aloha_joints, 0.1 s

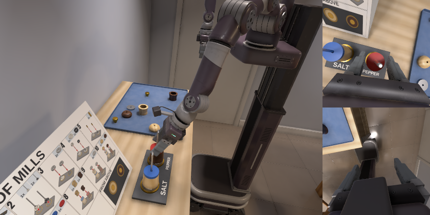R joints 7 10 47 124 -8 -2 1, 266 -211 1064, 0 0 -100, 0 -100 0, 94. L joints 56 63 34 60 85 23 49, 413 556 932, 50 4 -86, 8 -100 0, 58. Torso joints 924. Base. Camera 347 1103 1431, 9 -85 -52, -98 -16 8
[0.978, 1.105, 0.595, 1.051, 1.481, 0.405, 0.847, 0.62, 0.119, 0.180, 0.824, 2.173, -0.131, -0.034, 0.011, 1.00, 0.924, 0.000, 0.000, 0.000]

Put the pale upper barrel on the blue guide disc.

[1.005, 1.038, 0.664, 1.075, 1.520, 0.413, 0.777, 0.62, 0.121, 0.179, 0.825, 2.174, -0.132, -0.036, 0.010, 1.00, 0.924, 0.000, 0.000, 0.000]
